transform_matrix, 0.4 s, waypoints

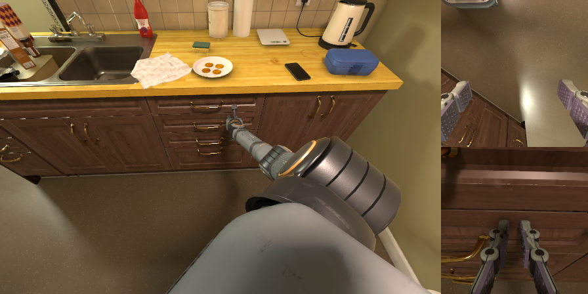R 562 -653 708, 62 -63 -47, -71 -71 0, 14. L 402 337 1093, 0 0 -100, 0 100 0, 106. Camera 104 -56 1409, 41 -46 -79, -74 -67 0
right matrix: 0.331 -0.707 0.625 0.562 -0.329 -0.707 -0.626 -0.653 0.884 0.002 -0.467 0.708; gripper: 0.014
left matrix: -1.000 0.000 -0.002 0.402 0.000 1.000 0.000 0.337 0.002 0.000 -1.000 1.093; gripper: 0.106

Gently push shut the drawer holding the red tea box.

right matrix: 0.339 -0.705 0.623 0.510 -0.334 -0.710 -0.621 -0.603 0.880 0.003 -0.476 0.720; gripper: 0.061
left matrix: -1.000 0.000 -0.001 0.402 0.000 1.000 0.000 0.337 0.001 0.000 -1.000 1.094
